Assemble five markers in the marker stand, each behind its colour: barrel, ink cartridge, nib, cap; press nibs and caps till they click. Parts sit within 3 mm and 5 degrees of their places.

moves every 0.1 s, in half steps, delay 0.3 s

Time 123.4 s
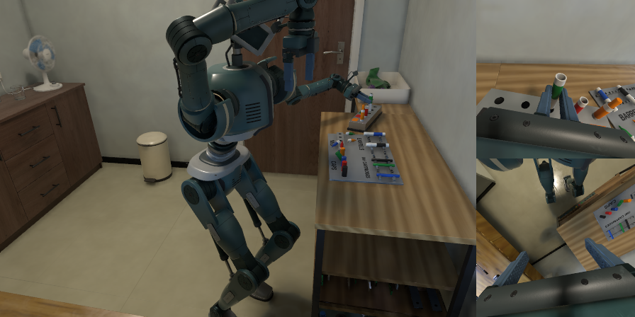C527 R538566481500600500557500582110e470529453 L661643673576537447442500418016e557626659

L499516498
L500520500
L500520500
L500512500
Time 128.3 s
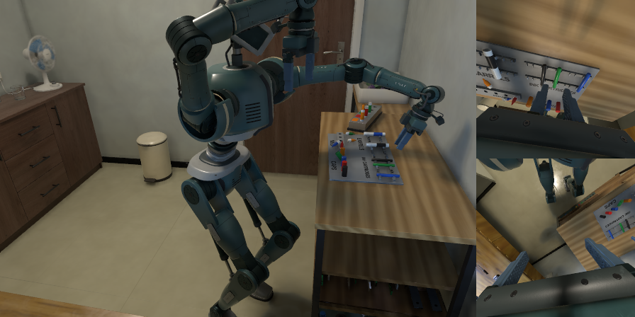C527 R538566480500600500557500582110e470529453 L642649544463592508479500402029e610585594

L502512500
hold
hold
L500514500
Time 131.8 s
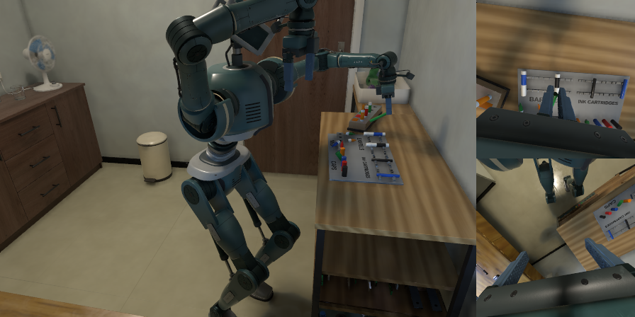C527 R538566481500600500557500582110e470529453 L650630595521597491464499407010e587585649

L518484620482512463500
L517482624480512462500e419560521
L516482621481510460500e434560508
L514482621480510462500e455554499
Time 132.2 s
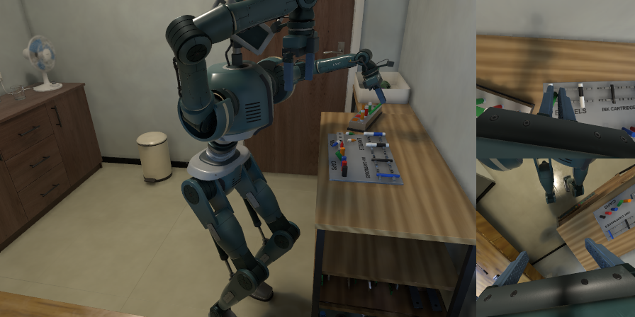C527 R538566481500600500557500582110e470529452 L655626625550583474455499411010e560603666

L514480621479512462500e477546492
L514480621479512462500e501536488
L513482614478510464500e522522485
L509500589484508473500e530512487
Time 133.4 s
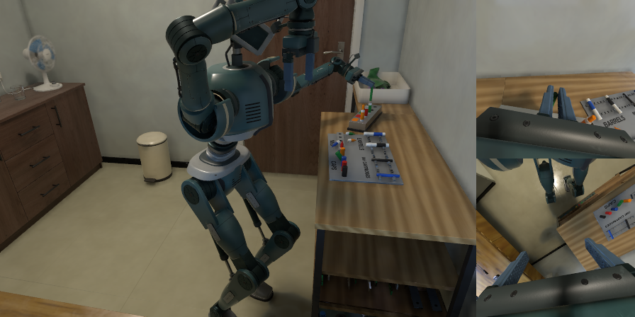C527 R538566481500600500557500582110e470529453 L660622672576538447442500418010e556618663

L500518500
hold
hold
L500500500
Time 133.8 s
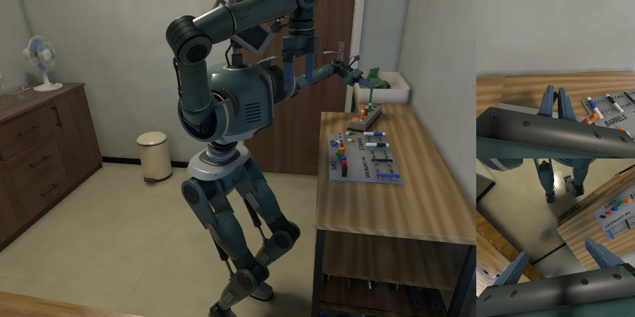C527 R538566481500600500557500582110e470529453 L660625672576538447442500418010e555619663

hold
L500504500
L500520500
L500540500
L500550500
L500550500
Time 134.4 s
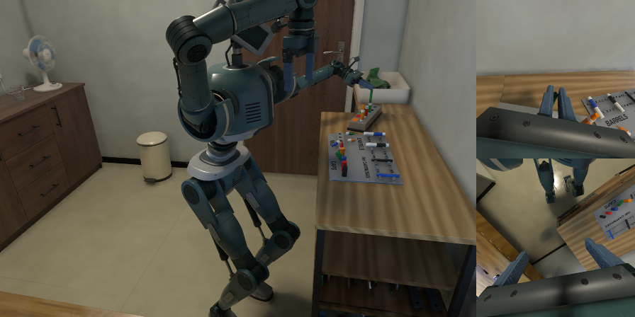C527 R538566481500600500557500582110e470529453 L660625672576538447442500418010e555619663

L500548500
L500542500500500500514
L500526500
hold
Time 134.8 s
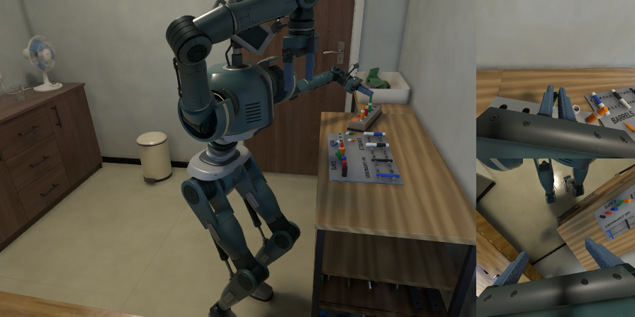C527 R538566481500600500557500582110e470529453 L660636672576538447442500418010e555623661

hold
hold
hold
hold
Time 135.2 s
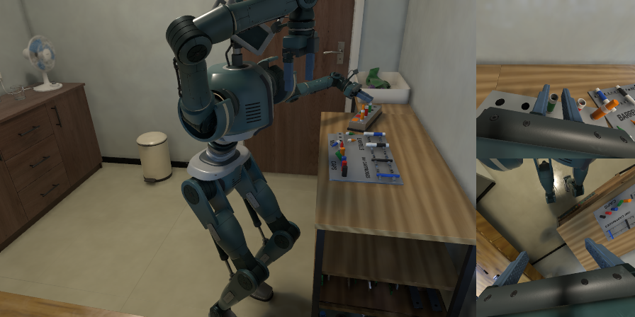C527 R538566481500600500557500582110e470529453 L660641672576538447442500418024e555624660

hold
L484486500504498507500e482500506
L470476497510496517508e461492515
L474492471521490532500e457476524
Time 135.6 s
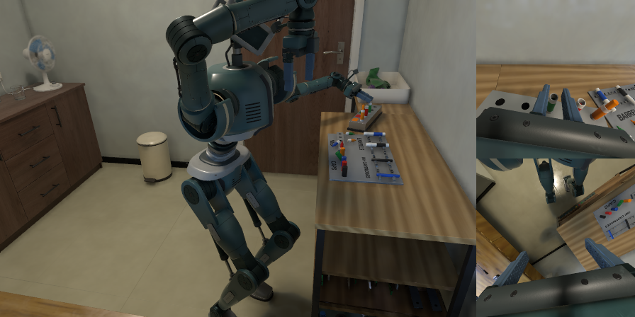C527 R538566481500600500557500582110e470529453 L660641672576538447442500418024e555624660

L490514440530486546500e471452528
L494526424532484555500e498436524
L492526422531482557500e529428517
L492524424529482559500e554428505
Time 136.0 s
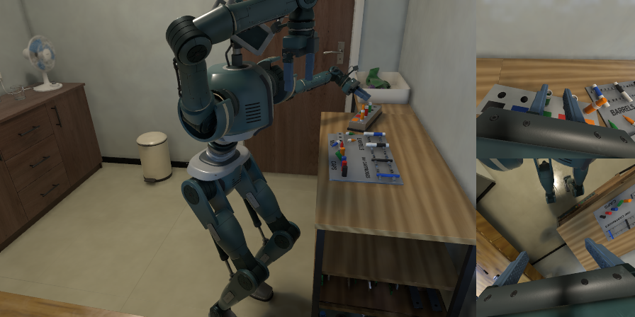C527 R538566481500600500557500582110e470529453 L656638670572552453446500416032e549622663

L490524423527482558500e580430491
L488522423524482560500e597434474
L486520422524482562500
L487516420522484561500
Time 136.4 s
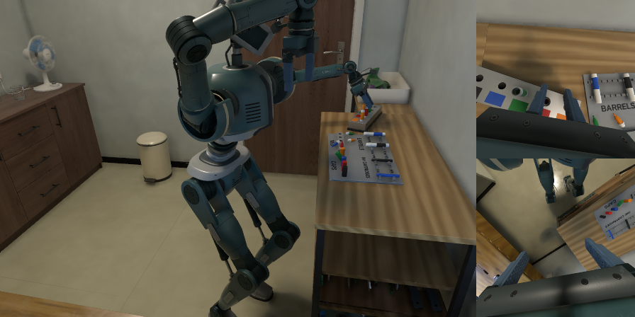C527 R538566481500600500557500582110e470529453 L654645651543588480458500409032e558603666

L487514420520484562500
L487516420518482562500
L488520423515484557500
L493536445509490539500
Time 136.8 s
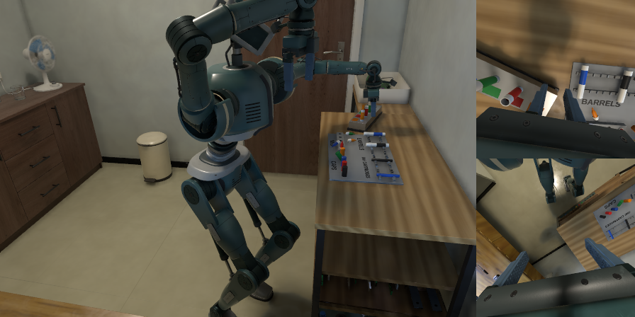C527 R538566481500600500557500582110e470529453 L652649636506600498468500405032e576593658

L497548470503494521500
L498534491
hold
hold
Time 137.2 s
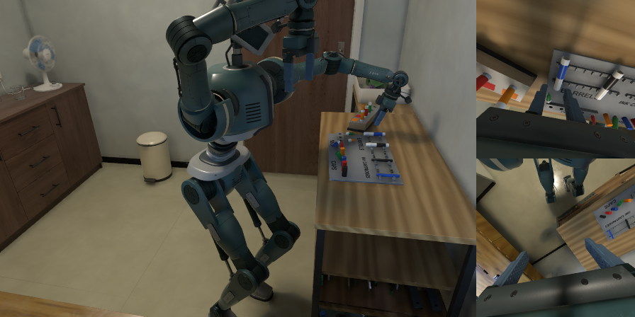C527 R538566480500600500557500582110e470529453 L649655620466594507479500402032e597587637

hold
L502518499
L502534499
L502538500
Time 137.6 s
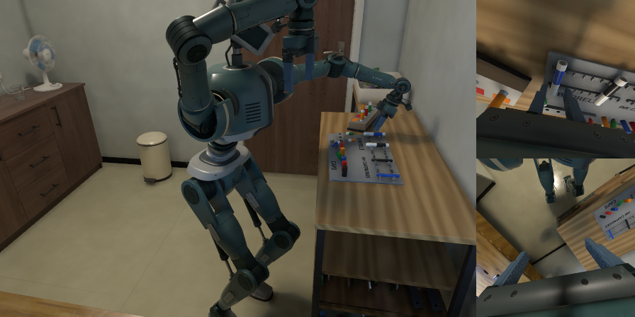C527 R538566481500600500557500582110e470529453 L649659619462592507480499402032e599589634

L502532500500500500468
L500520500
hold
hold
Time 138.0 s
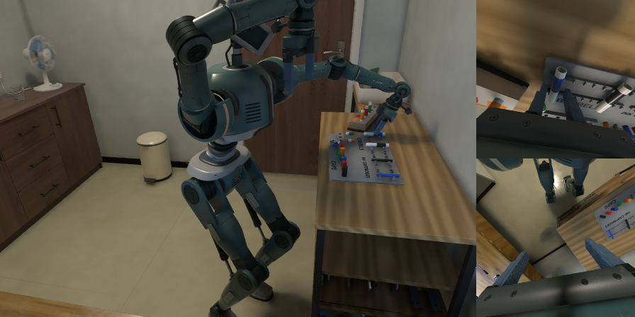C527 R538566481500600500557500582110e470529453 L649665619463592507480499402032e600591632

hold
hold
L500494500
Re500500500 L500468500e496480507
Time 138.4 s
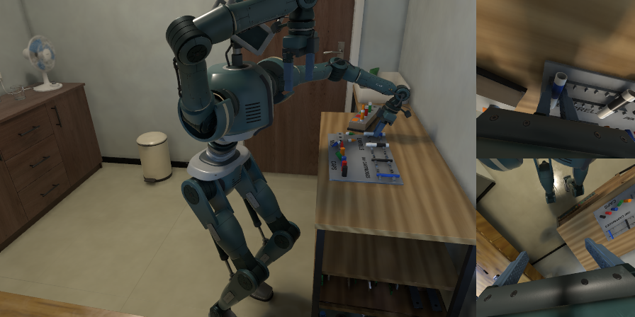C527 R538566481500600500557500582110e470529453 L649667619462592507480499402016e600592631

L500436500
L498412500
L498402500
L500398500
L502400507500500498500
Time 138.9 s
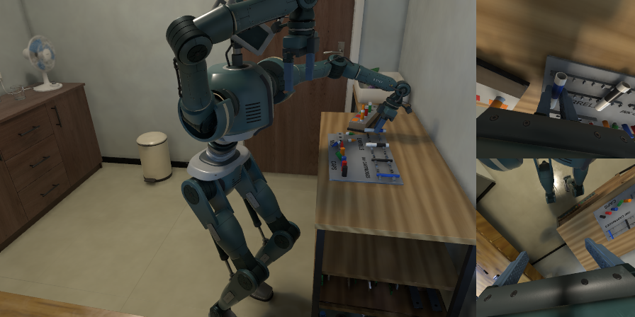C527 R538566481500600500557500582110e470529453 L649658619463593507480499402016e599587634

L508412527498500483500
L514430551494502466500
L523466576490502450500
L529498590486500441500
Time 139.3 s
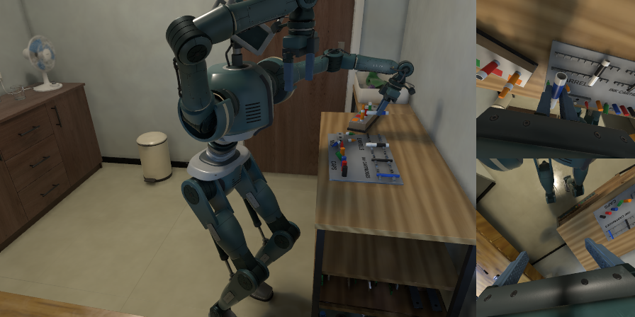C527 R538566481500600500557500582110e470529453 L650636620465594507480500402016e595582639

L532512594485500435500
L532510596488502433500e408582564
L530506596488500433500e410584548
L530506594485500435500e416584531
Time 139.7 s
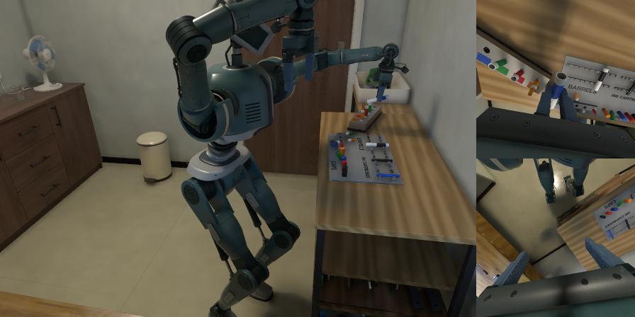C527 R538566481500600500557500582110e470529453 L654629635497600500480499402016e583587653

L530504596487500435500e426580517
L530500596488500433500e435578505
L528498595486500433500e450576492
L525502593485500437500e474570481
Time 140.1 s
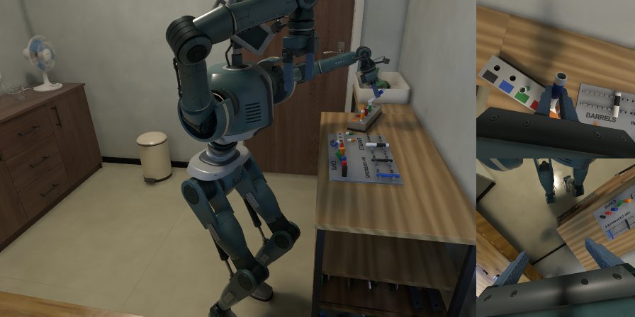C527 R538566481500600500557500582110e470529453 L661631655545589489479499402016e564605664

L520526579489500446500e493566471
L516552560492500459500e503552472
L509564531496500476500e502530484
L503558511e500518490
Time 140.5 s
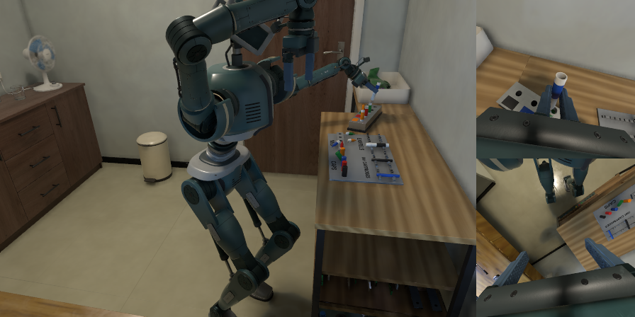C527 R538566481500600500557500582110e470529453 L667631679584551481478499402016e554624661

L500534502
hold
hold
hold
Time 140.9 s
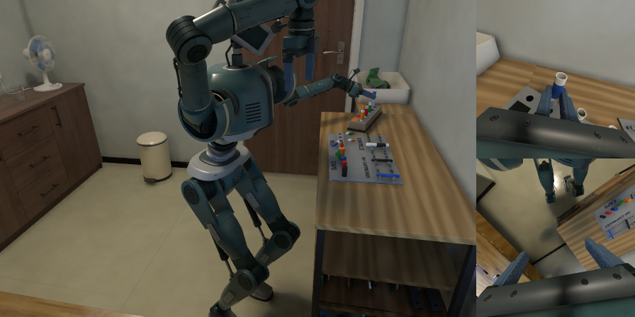C527 R538566481500600500557500582110e470529453 L669642685590537479478499402016e554629658

L500506500
L500514500
L500520500
L500520500
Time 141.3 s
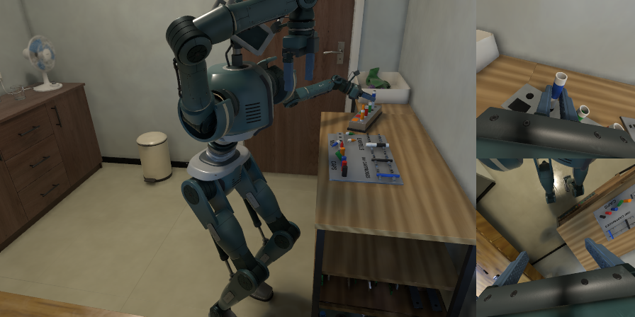C527 R538566481500600500557500582110e470529453 L669644685590538479478499402016e554629658

L500514500
hold
hold
hold
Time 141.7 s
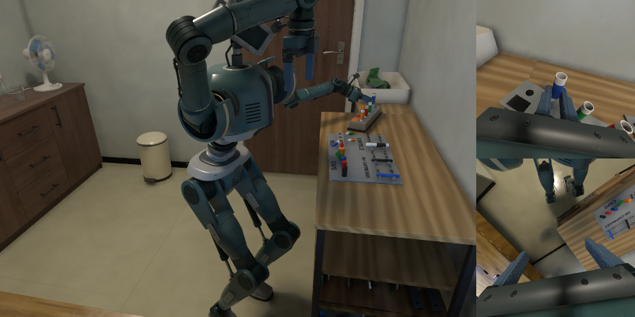C527 R538566481500600500557500582110e470529453 L669648685590538479478499402016e555631657

L500514500
L500530500
L500536500e500502498
L500530500e500496502
L500518500e500496502
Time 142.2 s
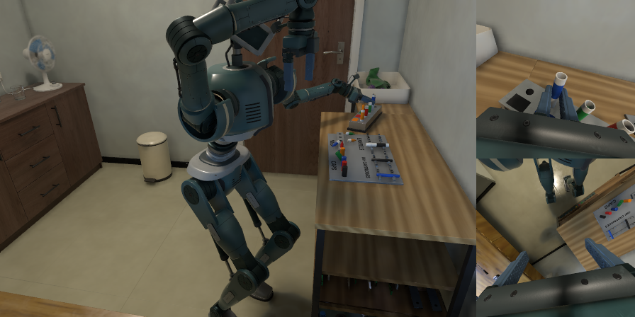C527 R538566481500600500557500582110e470529453 L669649685590538479478499402016e555631657

L500506500e500498502
hold
hold
L500502500500500500513
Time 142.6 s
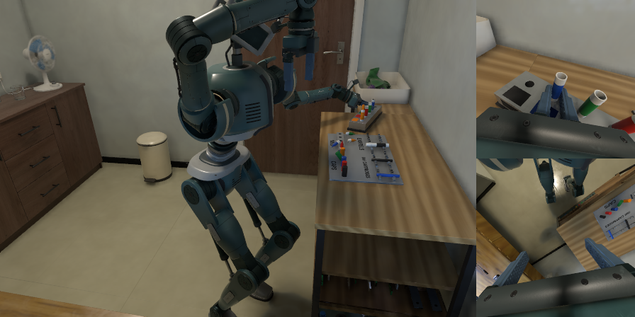C527 R538566481500600500557500582110e470529453 L669655685590538480478499402016e555631656

hold
hold
hold
L496496501
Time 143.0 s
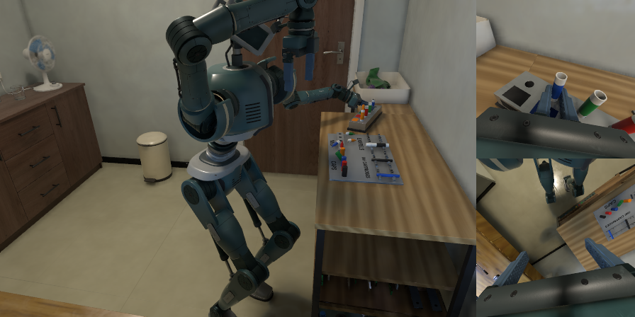C527 R538566481500600500557500582110e470529453 L669655685590538479478499402022e555631656

L480486505
L461474509
L457450508
L463430507
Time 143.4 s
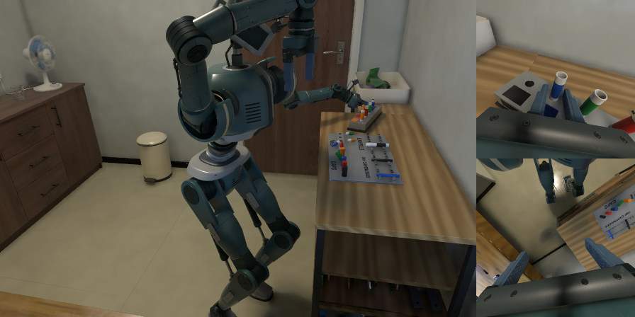C527 R538566481500600500557500582110e470529453 L669655685590538479478499402029e555631657

L481414503e472470520
L494410501e489468518
L500420498
L500442498
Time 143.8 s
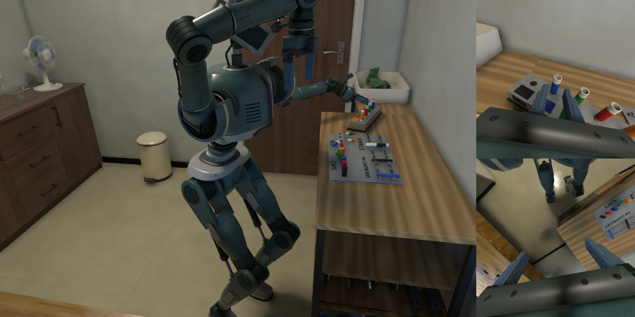C527 R538566481500600500557500582110e470529453 L661645686590538479478499402029e545628661

L502470500
L502490500
hold
L500500500
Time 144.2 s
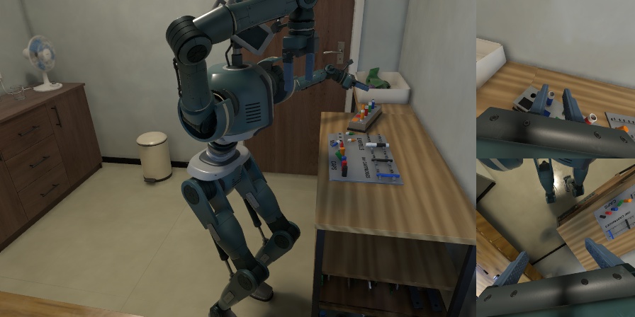C527 R538566481500600500557500582110e470529453 L660629686590538479478499402029e543622664

B500500499
B500500490
B501499473
B502498456
B503497444
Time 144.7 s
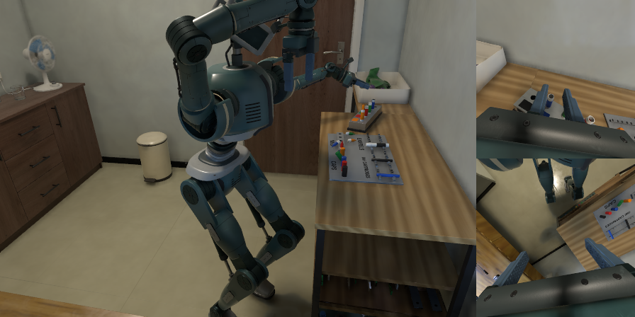C527 R538566480500600500558500582110e469529453 L660628686590538479478499403029e545621664

B503497439
B503497441
B503498450
B502499466
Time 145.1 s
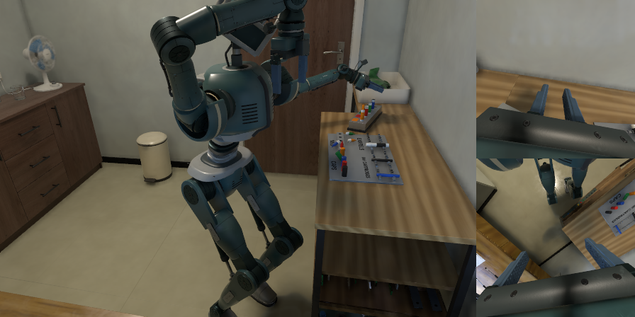C527 R529566474500600500567500575110e459529454 L674628664587538469466499406029e556621656

B501500485
hold
hold
hold
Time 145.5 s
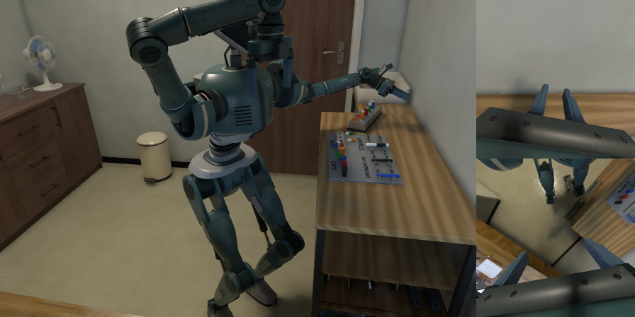C527 R517566468500600500577500564110e445529459 L689627634582538456453499412029e571621644

hold
hold
L487510468506498512500
L472518435513496524500
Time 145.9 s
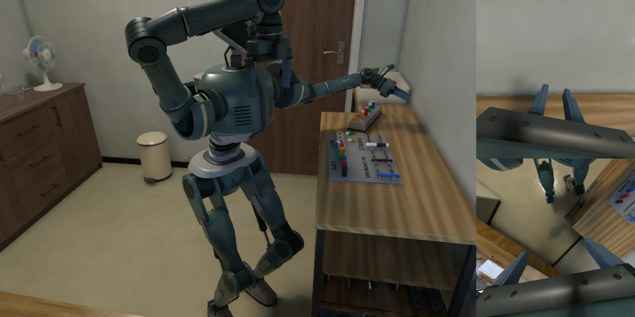C527 R517566468500600500577500564110e444529459 L689628633581538456453499412029e571621644

L459524409517494534500e483450527
L453528395519492539500e503440520
L453530385521492543500e526440507
L451530385519492545500e550446493
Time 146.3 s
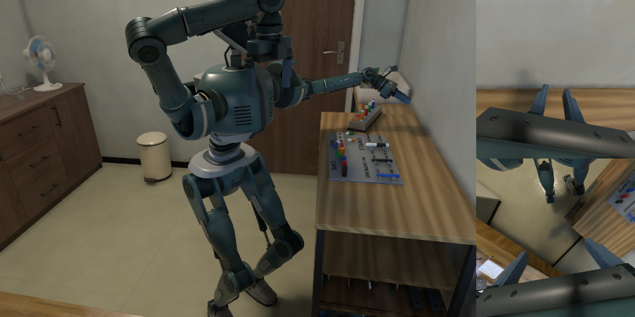C527 R517566468500600500577500564110e444529459 L685630624577550460454499411029e569618646

L451530387517490544500e563452480
L449530387517490544500e575456468
L447528386517492546500e589456451
L447526384517492546500e594458437
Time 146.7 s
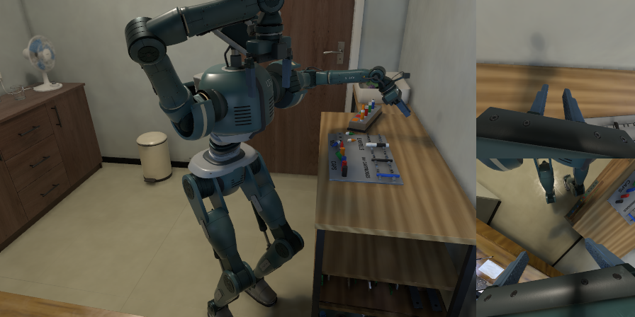C527 R517566468500600500577500564110e444529459 L675637600559577474460499408029e573605648

L447524386515490546500e594462423
L447524386515490546500
L447522386513492546500
L447522384513492546500
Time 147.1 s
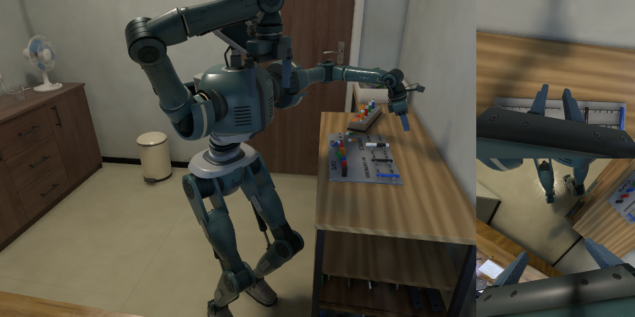C527 R517566468500600500577500564110e444529459 L663643575531594488466500406029e591596638

L447522384511492546500e566470374
L447520384511492546500e554480370
L449520385511492546500e542496363
L451528391509494544500e528508365
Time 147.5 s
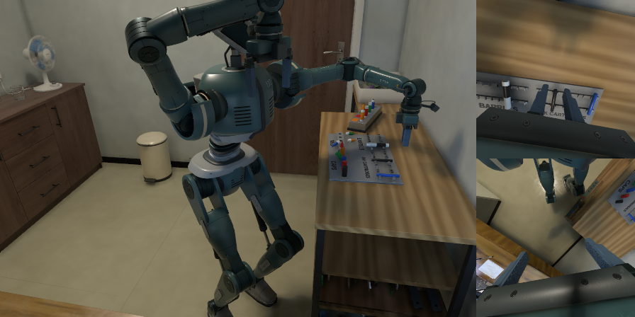C527 R517566468500600500577500564110e444529459 L651648550498600500472500404029e609589617

L466542423505496528500e515522404
L481550461502496514500e504526448
L494536488
hold
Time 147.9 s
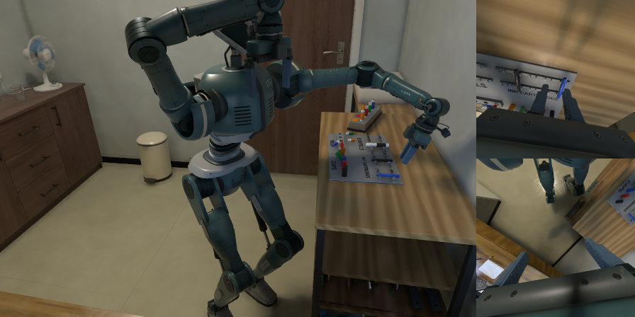C527 R517566467500600500577500564110e444529459 L639655525464593508478500403029e619589583

hold
hold
L502516502
L502532500
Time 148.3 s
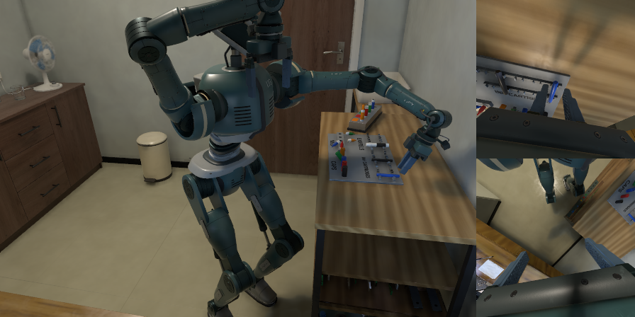C527 R517566468500600500577500564110e444529459 L638660523462592508479500402029e619591580

L500536500
L500530500
L500518500
L500508500
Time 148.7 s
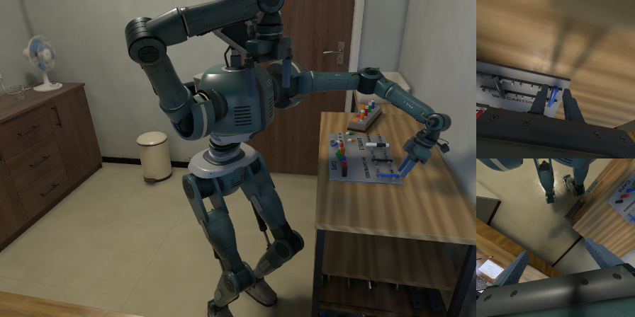C527 R517566468500600500577500564110e444529459 L639665523462592508479499402029e619593580

hold
L500500500500502500471
hold
L500500500500500500500
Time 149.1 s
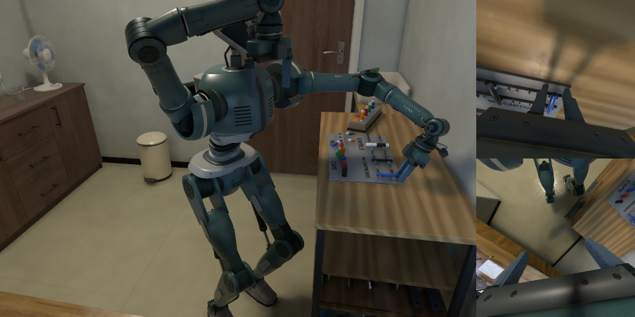C527 R517566468500600500577500564110e444529459 L639668523462592508479499402029e619594579

hold
hold
hold
hold
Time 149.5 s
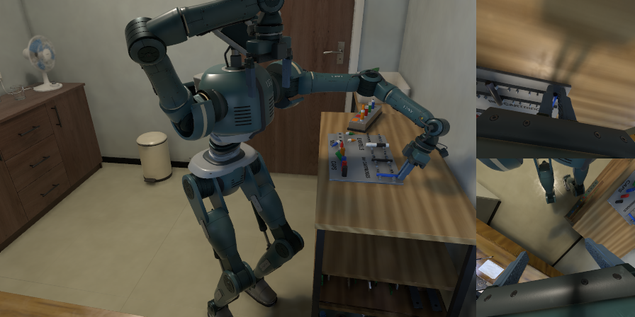C527 R517566468500600500577500564110e444529459 L639668524462592508478500402011e619594579

hold
L500468500
L500436500
L500426500
L500436502
L500460502
L500486500
